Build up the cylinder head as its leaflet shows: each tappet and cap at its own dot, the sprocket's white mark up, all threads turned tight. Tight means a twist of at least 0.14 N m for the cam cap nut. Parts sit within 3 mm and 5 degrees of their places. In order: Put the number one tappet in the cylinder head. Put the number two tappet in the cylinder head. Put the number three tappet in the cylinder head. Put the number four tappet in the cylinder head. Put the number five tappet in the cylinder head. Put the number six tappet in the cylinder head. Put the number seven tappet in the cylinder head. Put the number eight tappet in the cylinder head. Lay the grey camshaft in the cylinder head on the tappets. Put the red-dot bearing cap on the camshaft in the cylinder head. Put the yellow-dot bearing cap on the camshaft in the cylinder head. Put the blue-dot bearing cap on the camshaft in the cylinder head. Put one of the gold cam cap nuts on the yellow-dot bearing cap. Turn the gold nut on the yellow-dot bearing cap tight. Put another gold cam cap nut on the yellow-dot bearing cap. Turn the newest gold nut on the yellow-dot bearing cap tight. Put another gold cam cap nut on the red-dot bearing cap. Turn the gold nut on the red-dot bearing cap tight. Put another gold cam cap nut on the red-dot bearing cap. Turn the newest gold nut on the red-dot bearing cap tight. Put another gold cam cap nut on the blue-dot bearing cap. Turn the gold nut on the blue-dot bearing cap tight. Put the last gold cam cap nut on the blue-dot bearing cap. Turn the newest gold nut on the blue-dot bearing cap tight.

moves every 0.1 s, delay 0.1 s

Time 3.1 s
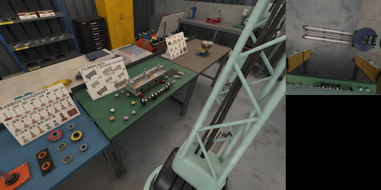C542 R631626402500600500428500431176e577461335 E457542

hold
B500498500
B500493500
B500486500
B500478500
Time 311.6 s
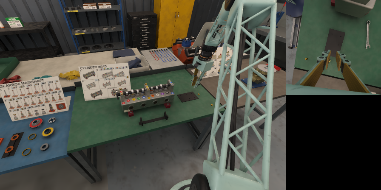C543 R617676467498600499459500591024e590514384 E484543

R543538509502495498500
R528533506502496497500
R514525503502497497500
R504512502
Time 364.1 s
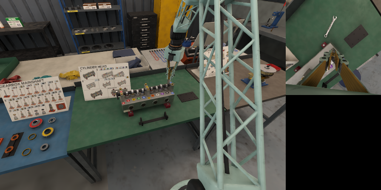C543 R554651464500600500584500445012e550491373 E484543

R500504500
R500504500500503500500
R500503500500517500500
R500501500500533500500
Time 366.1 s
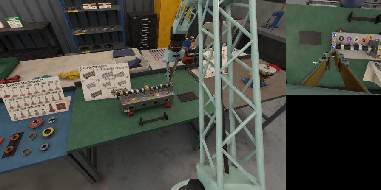C543 R554653463501600500400501495012e550491374 E484543

R500501501501541500500
R500501501501541500500
R500501501500541500500
R500501501500541501500
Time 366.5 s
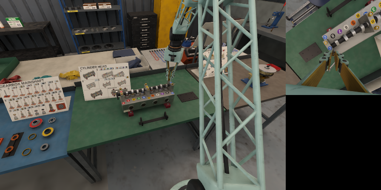C543 R554653463501600500416500554012e550491374 E484543

R500501501501541500500
R500501500501541500500
R500501501500541500500
R500501500500541501500
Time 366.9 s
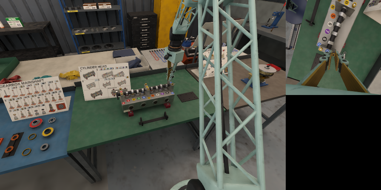C543 R553653463501600500456500590012e550491374 E484543

R500501500501541500500
R500501500501541500500
R500501500500541500500
R500501500500541501500
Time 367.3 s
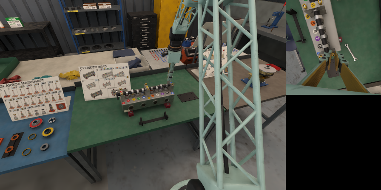C543 R553653463501600500524500597012e550491374 E484543

R500501500500541500500
R500501500500541500500
R500501500500541500500
R500501500501534500500
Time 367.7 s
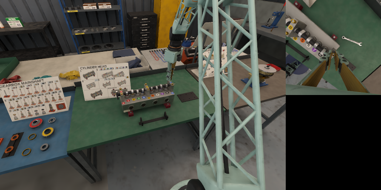C543 R553653463501600500571500570012e550491374 E484543

R500501500500517500500
hold
R500501500500500500500
hold
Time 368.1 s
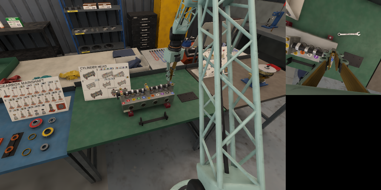C543 R553653463500600500589500545012e550492374 E484543

hold
R500501500500500500510
R500501500500500500507
hold
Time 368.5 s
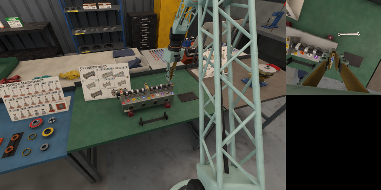C543 R553653463501600500589500545013e550492374 E484543

hold
R500500500500492500500
R500500500500475500500
R500500500500463500500
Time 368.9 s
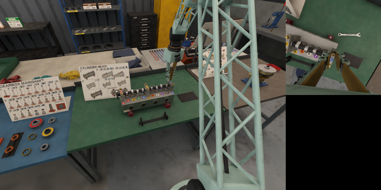C543 R553653463501600500581500559019e550492374 E484543

R500499500500459500500
R500499500500459500500
R500500500500458500500
R500500500500458500500
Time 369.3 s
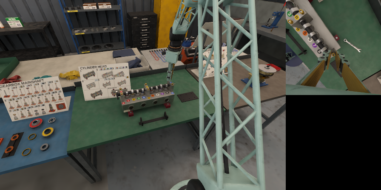C543 R553653463501600500531500595019e550491374 E484543

R500500500500459500500
R500500500500460500500
R500500500500459500500
R500500500499459500500
